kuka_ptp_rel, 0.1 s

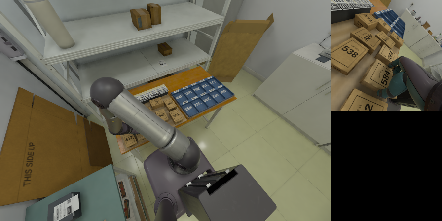R joints -35 55 3 106 139 -52 -18, 397 132 826, 0 0 -100, 1 -100 0, 52, tips 15 3 125, 15 95 127, 6 45 62, -10 42 56, -22 41 51. Torso joints 746. Base. Camera 5 121 1620, 49 -27 -83, -47 -88 0

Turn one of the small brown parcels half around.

PTP_REL {A1 -0.04, A2 0.40, A3 0.00, A4 -0.12, A5 -0.14, A6 0.20, A7 0.26}
GRIP(36.9)
SET_torso({t1 0.9})
